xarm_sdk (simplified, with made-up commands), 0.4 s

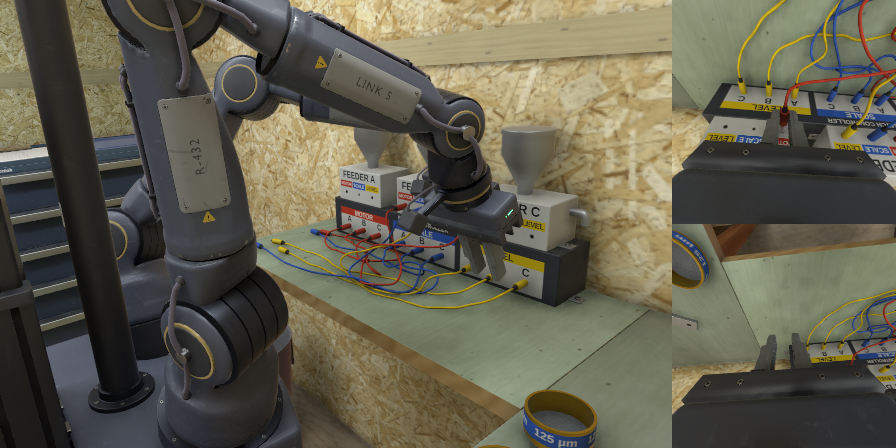R 398 -306 919, 43 1 -91, -1 100 1, 22. L 560 -150 904, 41 0 -91, -1 100 -1, 12. Base. Camera -126 -678 1180, 56 77 -30, 80 -60 -5
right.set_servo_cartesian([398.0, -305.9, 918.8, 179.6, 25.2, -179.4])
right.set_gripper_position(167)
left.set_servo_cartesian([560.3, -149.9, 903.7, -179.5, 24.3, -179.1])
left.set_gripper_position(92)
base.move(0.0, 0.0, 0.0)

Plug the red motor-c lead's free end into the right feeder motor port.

right.set_servo_cartesian([398.1, -305.9, 918.9, 179.7, 25.2, -179.4])
left.set_servo_cartesian([570.2, -149.7, 904.8, -179.5, 24.8, -179.1])
left.set_gripper_position(0)
